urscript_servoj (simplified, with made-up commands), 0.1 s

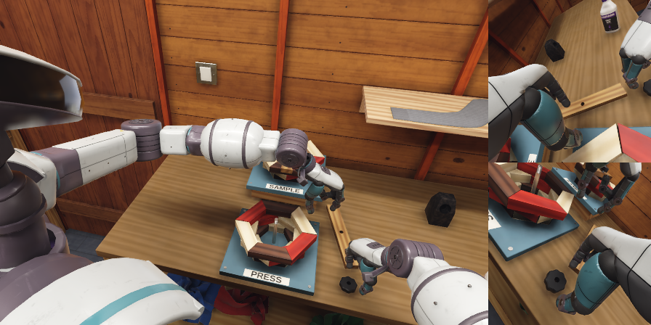R joints 88 69 -99 106 90 -36 -16, 621 -304 55, 0 0 -100, 65 76 0, 39, tips 22 17 153, 21 99 154, 8 54 93. L joints 80 22 -77 91 56 -62 29, 725 -130 133, -1 -1 -100, -75 66 0, 32, tips 22 -21 153, 22 -94 155, 9 -54 91. Torso joints 558. Base. Camera 3 -376 839, 63 49 -60, 62 -78 1
right: servoj([1.5283, 1.1978, -1.7265, 1.8529, 1.5674, -0.6271, -0.2781])
right: rq_move(171)
right: set_thumb([0.022, 0.017, 0.153])
right: set_index([0.021, 0.099, 0.154])
right: set_middle([0.008, 0.054, 0.093])
left: servoj([1.4028, 0.3785, -1.3517, 1.5903, 0.9797, -1.0792, 0.5016])
left: rq_move(186)
left: set_thumb([0.022, -0.021, 0.153])
left: set_index([0.022, -0.094, 0.155])
left: set_middle([0.009, -0.054, 0.091])
set_torso([0.558])
set_base([0.000, 0.000, 0.0000])

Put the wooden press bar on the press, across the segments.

right: servoj([1.5277, 1.1961, -1.7276, 1.8530, 1.5634, -0.6261, -0.2749])
right: set_thumb([0.022, 0.016, 0.153])
right: set_index([0.022, 0.100, 0.154])
right: set_middle([0.009, 0.054, 0.092])
left: servoj([1.4167, 0.2914, -1.3678, 1.4137, 1.0664, -1.0012, 0.3163])
left: rq_move(185)
left: set_index([0.022, -0.095, 0.155])
left: set_middle([0.009, -0.055, 0.093])
set_base([0.000, 0.000, 0.0001])
